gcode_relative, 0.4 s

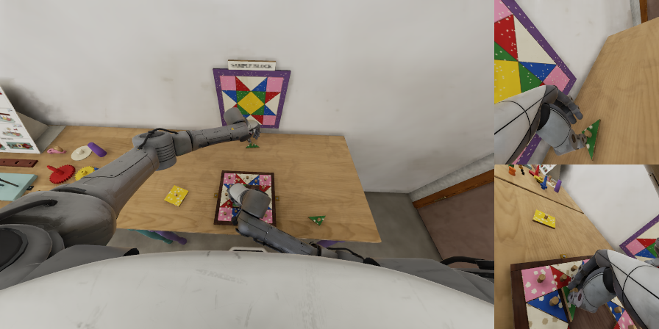R 383 59 843, 0 0 -100, 78 62 0, 4, tips 17 39 134, 26 58 136, 6 60 135, -11 46 62. L 742 -6 864, 0 -1 -100, -76 65 0, 27, tips 15 -29 134, 26 -72 135, 7 -72 135, -11 -44 71. Base. Head 2 57. Camera 125 3 1557, 54 2 -84, 4 -100 0

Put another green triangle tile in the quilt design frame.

T1 G91 G1 X-2.5 Y-0.4 Z-9.2 A0.0 B0.0 C3.6 S0.0
T2 G91 G1 X1.2 Y0.2 Z-28.3 A0.5 B-0.4 C0.0 S19.0
T2 M100 (thumb) 0.9 -4.6 0.0
T2 M100 (index) 0.3 3.7 -0.2
T2 M100 (middle) 0.0 4.1 0.0
